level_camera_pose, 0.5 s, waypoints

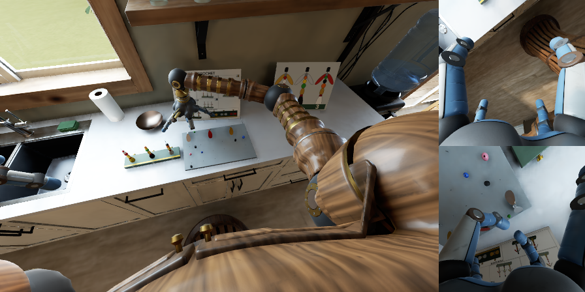R -169 648 567, 0 100 0, -40 0 92, 20, tips 0 -19 163, 146 0 158, 0 20 163, -146 0 158. L -411 265 40, 0 100 0, 90 0 44, 195, tips 0 110 179, 110 0 179, 0 -110 179, -110 0 179. Base. Camera 750, 0 84 54, 100 0 0
R458662392500600500460500592020t500500500i500500500m500500500r500500500 L397566260500600500590500544195t500500500i500500500m500500500r500500500 B500500500

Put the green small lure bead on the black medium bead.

R461667394500600500460500592019i499500500
